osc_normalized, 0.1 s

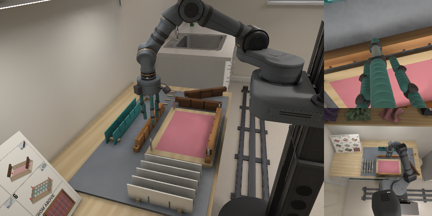R 565 61 74, -1 0 -100, 50 -87 0, 49. Base. Camera 206 933 671, 29 -82 -50, -95 -31 -3

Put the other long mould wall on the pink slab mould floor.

[0.001, 0.000, -0.047, 0.000, 0.000, 0.000, 0.24, 0.000, 0.000, 0.000]
